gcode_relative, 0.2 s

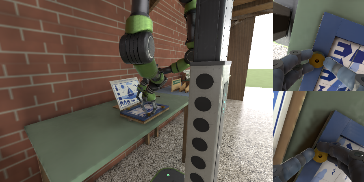R 409 -143 49, -1 -1 -100, -84 -54 2, 11, tips 0 -15 144, 12 6 143, -12 20 147. L 213 40 48, -1 1 -100, 97 23 0, 15, tips 0 16 144, 12 -17 146, -12 -14 145. Base. Camera -236 656 358, 65 -73 -21, -75 -66 -3

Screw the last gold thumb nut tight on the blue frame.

T1 G91 G1 X0.7 Y-0.5 Z0.6 A-0.1 B0.0 C-3.5 S0.6
T1 M100 (thumb) 0.0 -1.0 0.9
T1 M100 (index) 0.0 1.9 0.8
T2 G91 G1 X-0.8 Y-0.8 Z0.3 A-0.1 B0.0 C-21.5 S0.0
M100 (base) 0.1 -0.2 0.0
